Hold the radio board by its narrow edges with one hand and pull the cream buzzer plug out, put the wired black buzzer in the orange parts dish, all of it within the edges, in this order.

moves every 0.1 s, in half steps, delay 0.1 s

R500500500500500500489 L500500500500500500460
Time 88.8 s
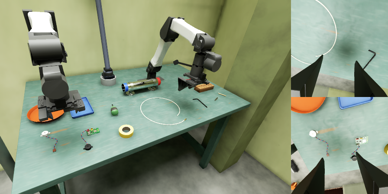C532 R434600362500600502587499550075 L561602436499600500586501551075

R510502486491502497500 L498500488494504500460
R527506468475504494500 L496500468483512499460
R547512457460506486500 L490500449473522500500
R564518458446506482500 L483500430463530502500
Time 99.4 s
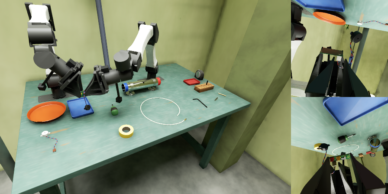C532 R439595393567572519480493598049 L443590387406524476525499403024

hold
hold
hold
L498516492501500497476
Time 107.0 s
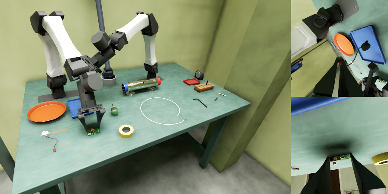C532 R455626371525583450589501546059 L427591423430559461571561464009

R487484519511502507500
R488458521515502506500
R492432521518504505500
R505402509520510498500
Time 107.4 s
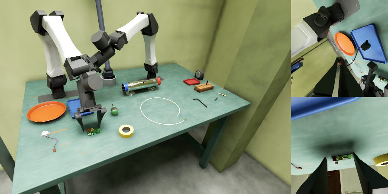C532 R453625372522585452589503546062 L427590423430559460571561464009

R521380493520518489500 L493474498
R525372481522526484500 L496480499496500501500
R520372477524532484500 L496488499497500499500
R510374480529536484500 L489500491501500496500
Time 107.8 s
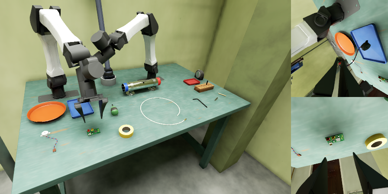C532 R458608369524586455591496541062 L427590423430559460571561464009

R502378487532536488500 L479508480501502491500
R491382497534536489500 L455514454501502489500
R482378504536538486500 L431524430498504488500
R480372502530538482500 L413532415498506488500
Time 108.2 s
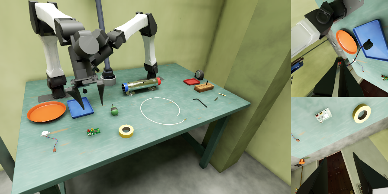C532 R461587362527586456595484527062 L424588419430559460571560464009

R483370499525536479500 L405536409494506489500
R486386496518532479500 L402538412493506492500
R489412497515524482500 L404540418490506495500
R489452506515518489500 L404536424485508499500
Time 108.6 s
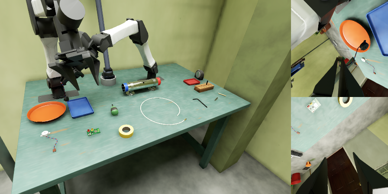C532 R460566358532583454595470512062 L409590404430558458571558459009

L405536428478510505500
R494508513 L407542434471514509500
L415552439466518513500
L432572453467520509500
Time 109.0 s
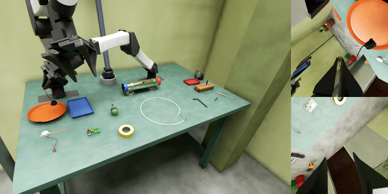C532 R458561359532584455594467506062 L396592393426550456567556451009

L453584465469518502500
L482586489480512490500
L504574511492504482500
L524560534503496476500
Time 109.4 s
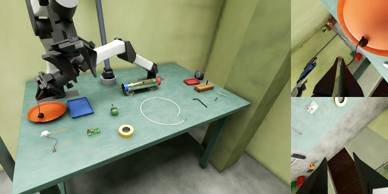C532 R458561359532584456594468506062 L391602388423545455564550442009

L538550551512490473500
L541534556517488475500
L537512549518488484500
L530510534519488494500
